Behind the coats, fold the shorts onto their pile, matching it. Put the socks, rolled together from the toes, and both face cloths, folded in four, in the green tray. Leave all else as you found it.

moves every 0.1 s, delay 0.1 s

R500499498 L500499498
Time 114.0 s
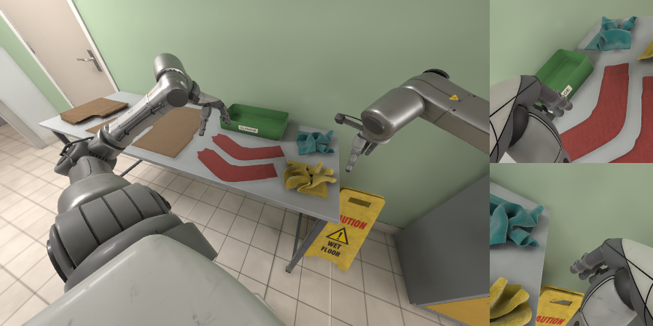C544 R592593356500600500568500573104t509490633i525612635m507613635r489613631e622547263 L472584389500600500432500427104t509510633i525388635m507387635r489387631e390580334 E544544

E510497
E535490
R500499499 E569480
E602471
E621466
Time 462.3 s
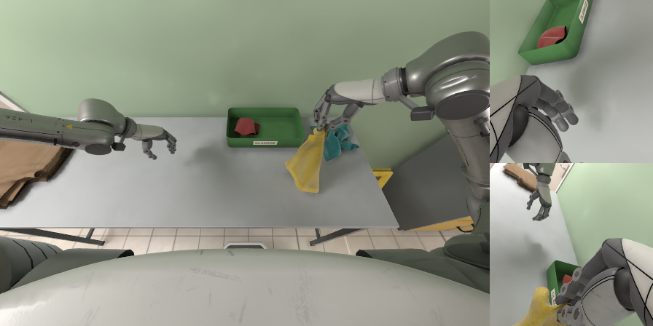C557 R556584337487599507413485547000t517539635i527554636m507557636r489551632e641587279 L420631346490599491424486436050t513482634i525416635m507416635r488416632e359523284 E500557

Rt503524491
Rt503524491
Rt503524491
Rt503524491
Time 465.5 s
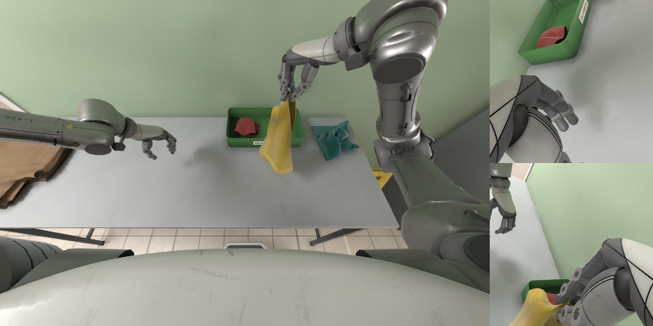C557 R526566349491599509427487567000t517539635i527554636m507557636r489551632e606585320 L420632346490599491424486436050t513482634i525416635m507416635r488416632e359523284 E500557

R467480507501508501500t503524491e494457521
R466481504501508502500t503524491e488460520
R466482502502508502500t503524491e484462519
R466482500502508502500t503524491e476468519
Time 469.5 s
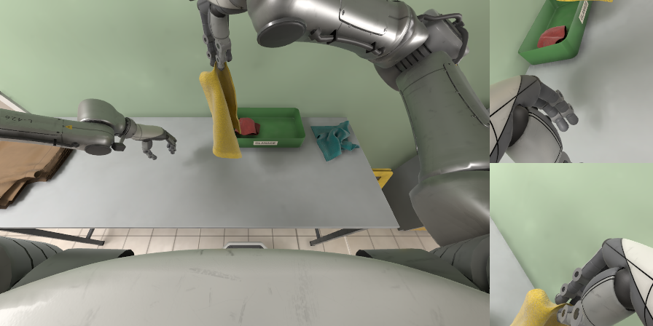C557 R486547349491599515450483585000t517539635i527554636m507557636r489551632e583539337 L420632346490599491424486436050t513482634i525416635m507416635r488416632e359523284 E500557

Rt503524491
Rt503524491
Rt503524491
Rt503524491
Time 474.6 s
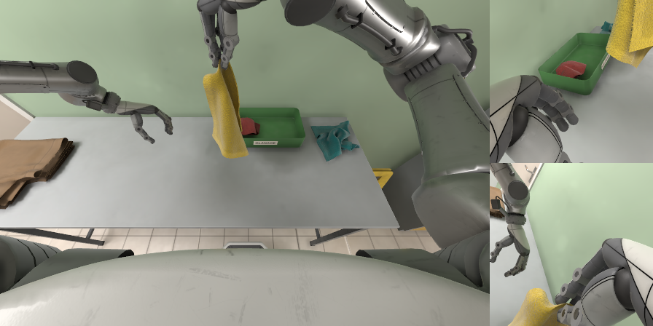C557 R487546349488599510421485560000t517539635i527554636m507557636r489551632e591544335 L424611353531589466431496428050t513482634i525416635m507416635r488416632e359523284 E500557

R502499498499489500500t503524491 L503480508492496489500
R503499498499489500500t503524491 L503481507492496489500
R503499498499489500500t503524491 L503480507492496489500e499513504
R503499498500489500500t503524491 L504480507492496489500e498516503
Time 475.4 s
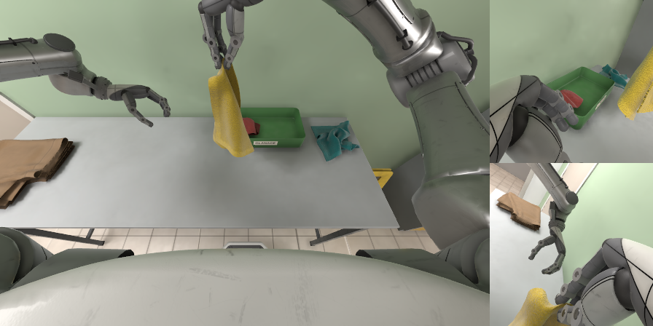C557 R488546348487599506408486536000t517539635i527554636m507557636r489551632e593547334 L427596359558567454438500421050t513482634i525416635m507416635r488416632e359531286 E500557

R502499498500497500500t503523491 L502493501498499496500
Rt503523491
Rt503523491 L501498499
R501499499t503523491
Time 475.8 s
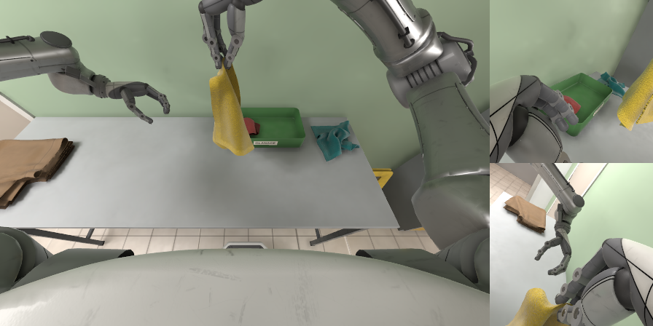C557 R488546348487599505407486533000t517539635i527554636m507557636r489551632e593547334 L428594360561564454439501421050t513482634i525416635m507416635r488416632e359532286 E500557

Rt503523491
Rt503523491
Rt503523491
Rt503523491
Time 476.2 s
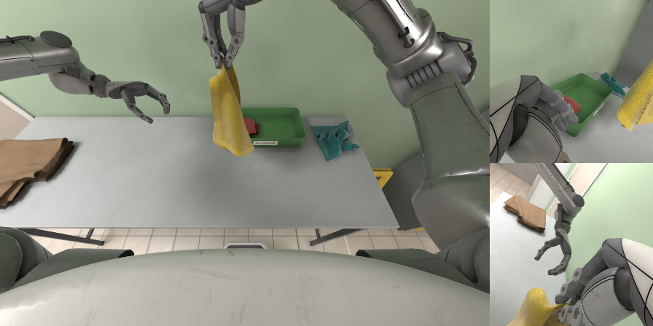C557 R488546348487599505407486533000t517539635i527554636m507557636r489551632e593547334 L428594360561564454439501421050t513482634i525416635m507416635r488416632e359532286 E500557

Rt503523491
Rt503523491
Rt503523491
Rt503523491
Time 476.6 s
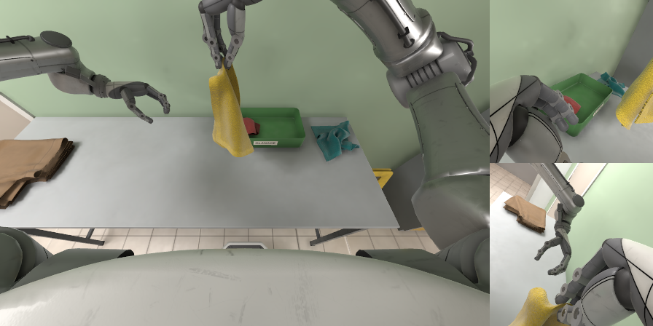C557 R488546348487599505407486533000t517539635i527554636m507557636r489551632e593547334 L428594360561564454439501421050t513482634i525416635m507416635r488416632e359532286 E500557

Rt503523491
Rt503523491
Rt503523491
Rt503523491
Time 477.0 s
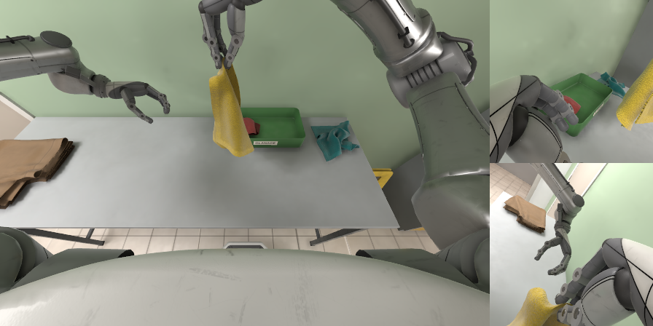C557 R488546348487599505407486533000t517539635i527554636m507557636r489551632e593547334 L428594360561564454439501421050t513482634i525416635m507416635r488416632e359532286 E500557

Rt503523491
Rt503523491
Rt503523491
Rt503523491
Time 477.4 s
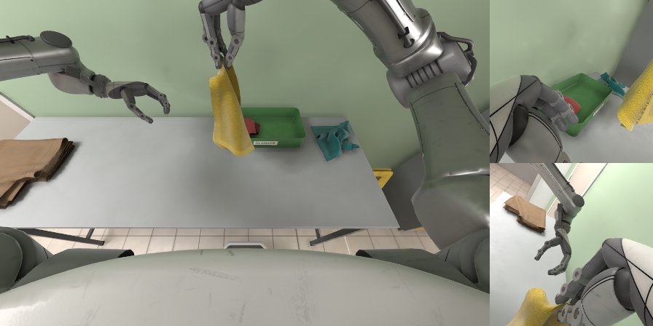C557 R488546348487599505407486533000t517539635i527554636m507557636r489551632e593547334 L428594360561564454439501421050t513482634i525416635m507416635r488416632e359532286 E500557

Rt503523491
Rt503523491
Rt503523491
Rt503523491
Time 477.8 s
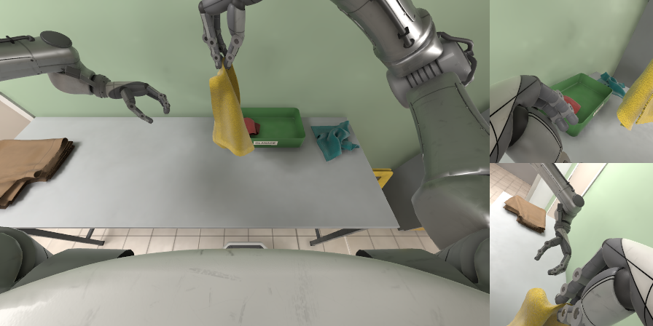C557 R488546348487599505407486533000t517539635i527554636m507557636r489551632e593547334 L428594360561564454439501421050t513482634i525416635m507416635r488416632e359532286 E500557

Rt503523491
Rt503523491
Rt503523491
Rt503523491
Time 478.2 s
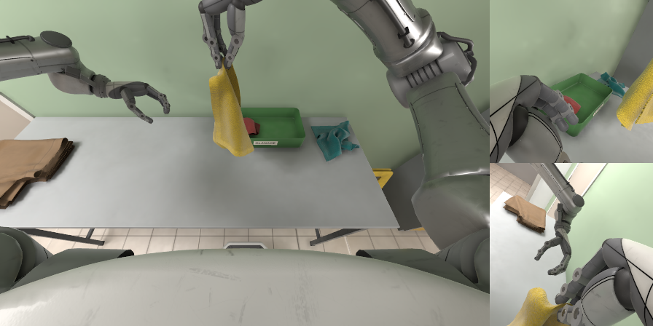C557 R488546348487599505407486533000t517539635i527554636m507557636r489551632e593547334 L428594360561564454439501421050t513482634i525416635m507416635r488416632e359532286 E500557

Rt503523491
Rt503523491
Rt503523491
Rt503523491 Lt500499500i500501500m500501500r500501500
Rt503523491 L505500498499500499500t501496500i500504500m500504500r500505500e500509503
Rt503523491 L510501496497500497500i500505500m500505500r500505500e500511503
Rt503523491 L516503494496500495500t501496500i500505500m500505500r500506500e501514506
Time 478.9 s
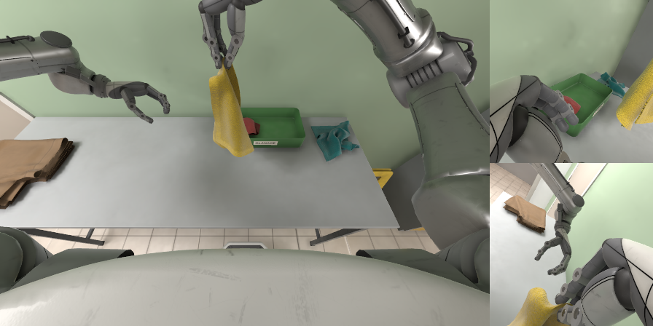C557 R488546348487599505407486533000t517539635i527554636m507557636r489551632e593547334 L428594360561564454439501421047t513481634i525418635m507417635r488417632e358533286 E500557

Rt503523491 L521503493495500494500i500504500m500504500e501516505
Rt503523491 L528504491493499492500t500497501e500525505
Rt503523491 L534505489492499489500t500498500e501530507
Rt503523491 L537507488491499488500t500501500e502534507
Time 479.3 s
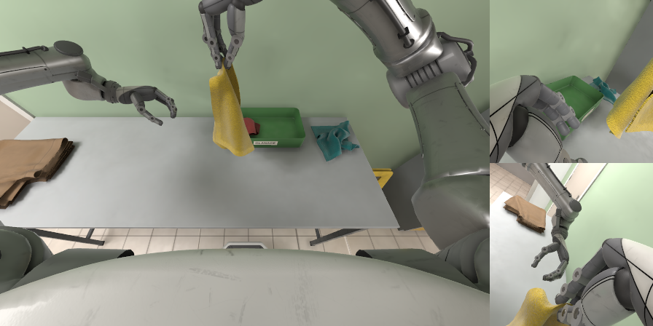C557 R488546348487599505407486533000t517539635i527554636m507557636r489551632e593547334 L438596357568553448440500420036t514476634i524424635m506423635r488423632e358542288 E500557

Rt503523491 L537507488491500488500t500499500e503539506
Rt503523491 L537507488491499488500e505541506
Rt503523491 L536507488491499489500e506540505
Rt503523491 L533506488492499490500e506540502
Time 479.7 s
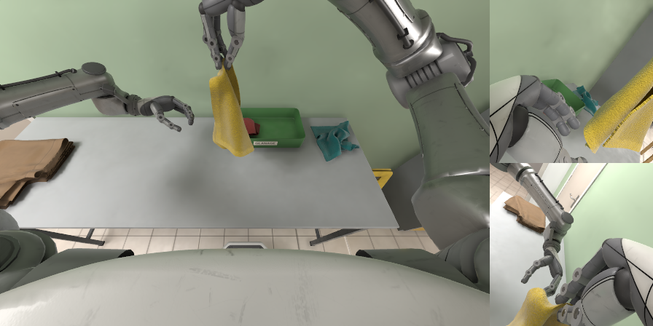C557 R488547348487599505407486533000t517539635i527554636m507557636r489551632e593547334 L454598352575533443440500420035t514475634i524424635m506423635r488423632e359558289 E500557

Rt503523491 L528504490494499491500e507535502
Rt503523491 L522503492495499493500e507528502
Rt503523491 L516502495496500495500e506522502
Rt503523491 L510501496498500497500
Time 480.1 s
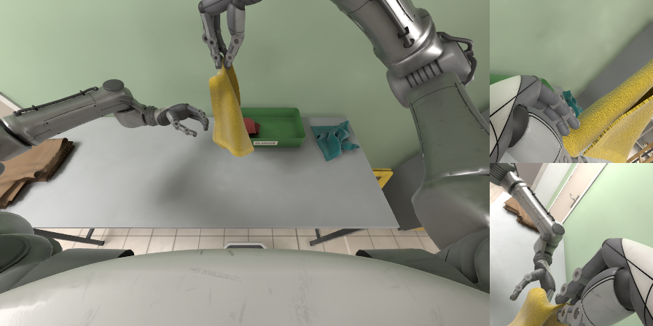C557 R488546348487599505407486533000t517539635i527554636m507557636r489551632e593547334 L463600349579521442440500420035t514475634i524424635m506423635r488423632e361567289 E500557

Rt503523491
Rt503523491
Rt503523491
Rt503523491
Rt503523491
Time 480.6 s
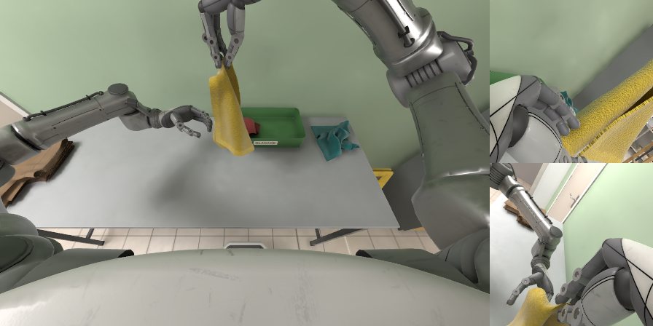C557 R488546348487599505407486533000t517539635i527554636m507557636r489551632e593547334 L466600348579517441440500420035t514475634i524424635m506423635r488423632e362570289 E500557

Rt503523491
Rt503523491 L502500498
Rt503523491 L504500497e502507500
Rt503523491 L507501494e502510498
Rt503523491 L509501492e502510498
Rt503523491 L511502490e502511498
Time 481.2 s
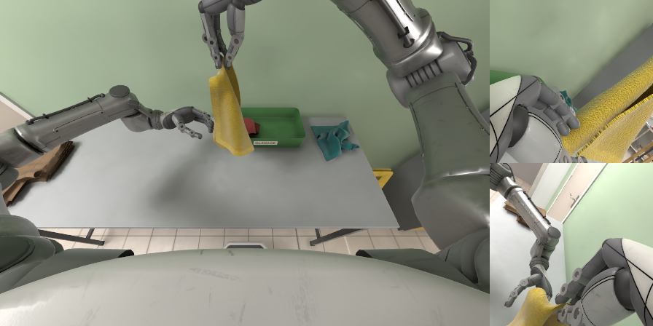C557 R488546348487599505407486533000t517539635i527554636m507557636r489551632e593547334 L467601347579517441440500420035t514475634i524424635m506423635r488423632e362572289 E500557

Rt503523491 L514502490e503514498
Rt503523491 L515502489e504516497
Rt503523491 L514502488e504517496
Rt503523491 L513502489e503515496
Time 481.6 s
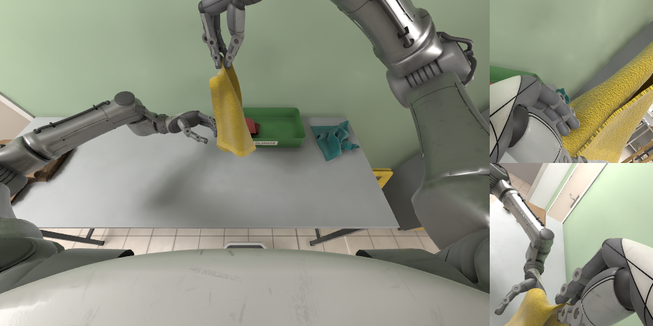C557 R488546348487599505407486533000t517539635i527554636m507557636r489551632e593547334 L473602343579517441440500420035t514475634i524424635m506423635r488423632e363578286 E500557

Rt503523491 L511501491e503512498
Rt503523491 L509501493e503509499
Rt503523491 L507500494e503508499
Rt503523491 Le503506500
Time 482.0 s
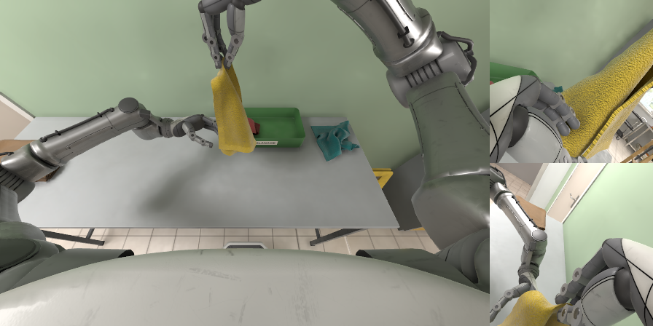C557 R488546348487599505407486533000t517539635i527554636m507557636r489551632e593547334 L477603340579517441440500420035t514475634i524424635m506423635r488423632e363582285 E500557

Rt503523491
Rt503523491
Rt503523491
Rt503523491
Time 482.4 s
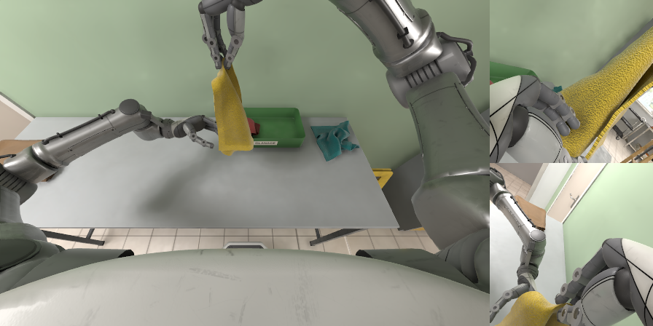C557 R488546348487599505407486533000t517539635i527554636m507557636r489551632e593547334 L477603340579517441440500420035t514475634i524424635m506423635r488423632e364583285 E500557

Rt503523491
Rt503523491
Rt503523491
Rt503523491
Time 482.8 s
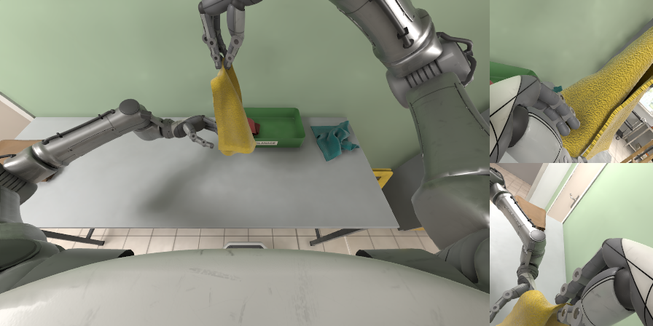C557 R488546348487599505407486533000t517539635i527554636m507557636r489551632e593547334 L477603340579517441440500420035t514475634i524424635m506423635r488423632e364583285 E500557

Rt503523491
Rt503523491
Rt503523491
Rt503523491
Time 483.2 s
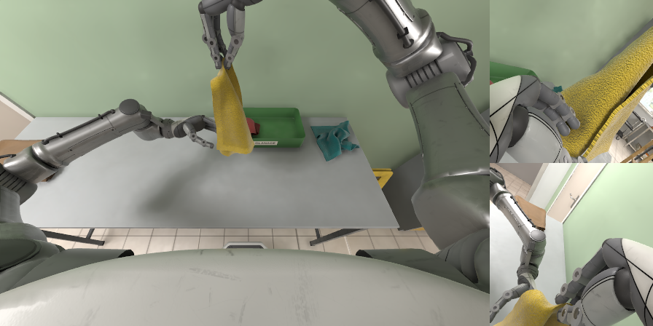C557 R488546348487599505407486533000t517539635i527554636m507557636r489551632e593547334 L477603340579517441440500420035t514475634i524424635m506423635r488423632e364583285 E500557

Rt503523491
Rt503523491
Rt503523491
Rt503523491
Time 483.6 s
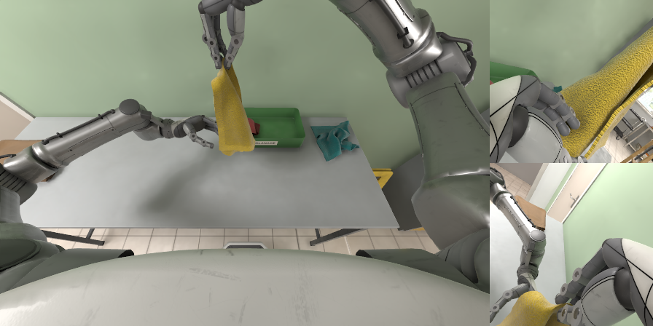C557 R488546348487599505407486533000t517539635i527554636m507557636r489551632e593547334 L477603340579517441440500420035t514475634i524424635m506423635r488423632e364583285 E500557

Rt503523491
Rt503523491 Lt500502500i500498500m500498500r500498500
Rt503523491 L501499498500499500500t499505500i500495500m500495500r500495500
Rt503523491 L501499496500497500500
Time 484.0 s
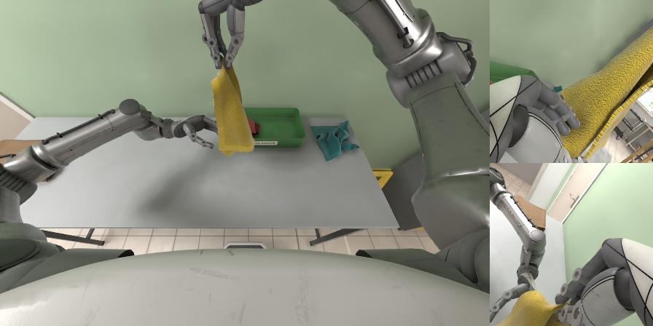C557 R488546348487599505407486533000t517539635i527554636m507557636r489551632e593547334 L477603340579517442441500419039t514477634i525421635m506421635r488421632e363583285 E500557

Rt503523491 L501499495500495500500
Rt503523491 L501499493500493500500
Rt503523491 L501499492500492500500
Rt503523491 L501499491500490500500
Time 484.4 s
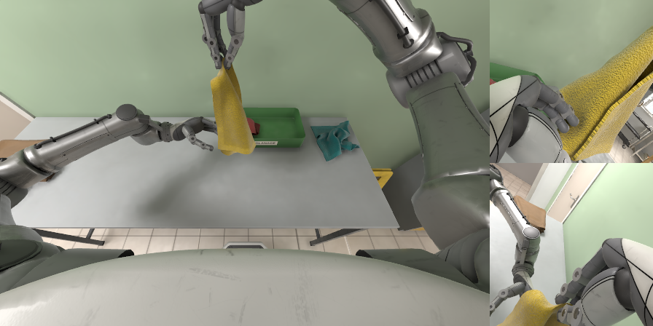C557 R488546348487599505407486533000t517539635i527554636m507557636r489551632e593547334 L477603338584517449448500414045t514480634i525419635m507419635r488418632e361581281 E500557

Rt503523491 L502498492500489500500
Rt503523491 L503498492500489500500
Rt503523491 L504498493500489500500
Rt503523491 L505499493500489500500
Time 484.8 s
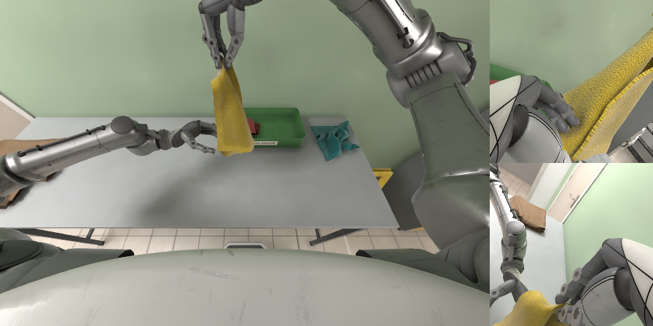C557 R488546348487599505407486533000t517539635i527554636m507557636r489551632e593547335 L478602336591517463462500407045t514480634i525419635m507418635r488418632e357575277 E500557

Rt503523491 L506498494500490500500
Rt503523491 L507498494500490500500
Rt503523491 L507498494500489500500
Rt503523491 L507498494500489500500
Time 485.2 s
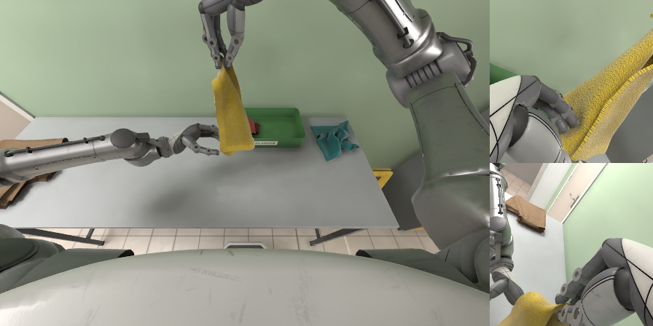C557 R488546348487599505407486533000t517539635i527554636m507557636r489551632e593547335 L481602334596517477477500403045t514480634i525419635m507418635r488418632e356566280 E500557

Rt503523491 L507499494500491501500
Rt503523491 L506499495500492501500
Rt503523491 L505499496500494500500
Rt503523491 L504499496500496500500
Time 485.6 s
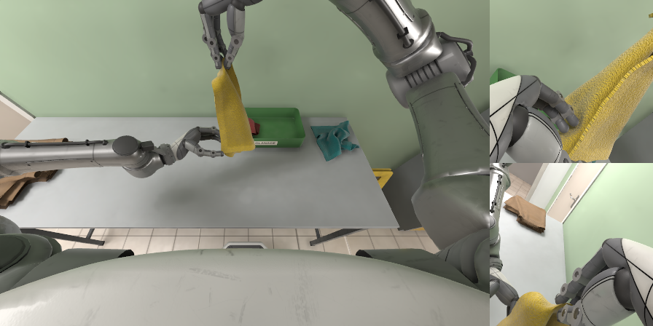C557 R488546348487599505407486533000t517539635i527554636m507557636r489551632e593547335 L483602333598517489489500401045t514480634i525419635m507418635r488418632e357560284 E500557

Rt503523491
Rt503523491
Rt503523491
Rt503523491
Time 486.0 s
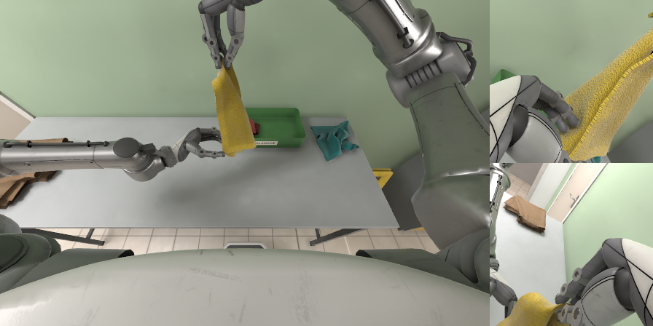C557 R488546348487599505407486533000t517539635i527554636m507557636r489551632e593547335 L483602333598517491490499400045t514480634i525419635m507418635r488418632e357560284 E500557

Rt503523491
Rt503523491
Rt503523491
Rt503523491
Rt503523491
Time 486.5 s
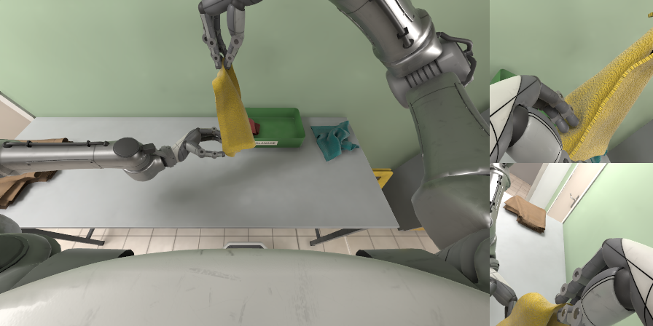C557 R488546348487599505407486533000t517539635i527554636m507557636r489551632e593547335 L483602333598517490490500400045t514480634i525419635m507418635r488418632e357560284 E500557

Rt503523491
Rt503523491
Rt503523491
Rt503523491
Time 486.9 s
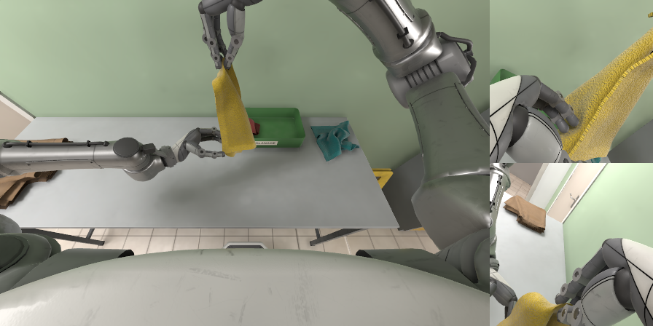C557 R488546348487599505407486533000t517539635i527554636m507557636r489551632e593547335 L483602333598517490490499400045t514480634i525419635m507418635r488418632e357560284 E500557

Rt503523491
Rt503523491
Rt503523491 L501497499
Rt503523491 L501495498
Rt503523491 L501493497
Rt503523491 L500492496501500500500
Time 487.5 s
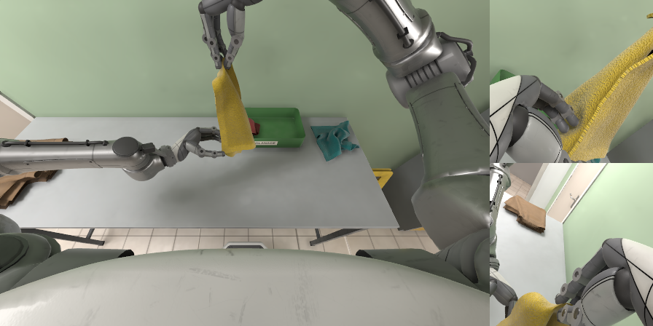C557 R488546348487599505407486533000t517539635i527554636m507557636r489551632e593547334 L483601332598517490490499400045t514480634i525419635m507418635r488418632e357559284 E500557

Rt503523491 L500489496e498498496
Rt503523491 L499487496e497499493
Rt503523491 L500486495e496501492
Rt503523491 L500487494e496503491
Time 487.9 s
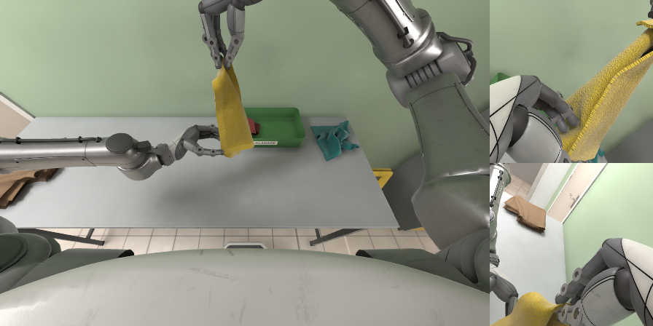C557 R488547348487599505407486533000t517539635i527554636m507557636r489551632e593547334 L482597331598517491491500400045t514480634i525419635m507418635r488418632e355558282 E500557

Rt503523491 L502495493e498510493
Rt503523491 L502504493
Rt503523491 L503510494
Rt503523491 L503511495
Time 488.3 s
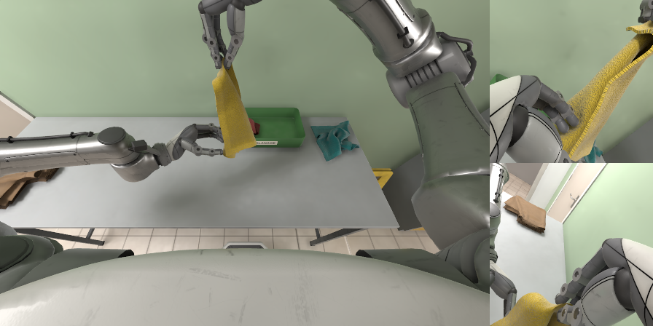C557 R488546348487599505407486533000t517539635i527554636m507557636r489551632e593547335 L483596329598517491491500400045t514480634i525419635m507418635r488418632e355561279 E500557

Rt503523491 L503511496
Rt503523491 L503509497e501505503
Rt503523491 L502507497
Rt503523491 L502504498
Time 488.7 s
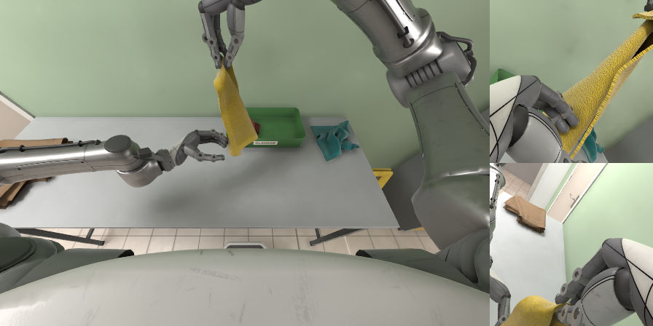C557 R488546348487599505407486533000t517539635i527554636m507557636r489551632e593547335 L484600328598517490490500400045t514480634i525419635m507418635r488418632e355564279 E500557

Rt503523491
Rt503523491 L501500499
Rt503523491 L501500499
Rt503523491
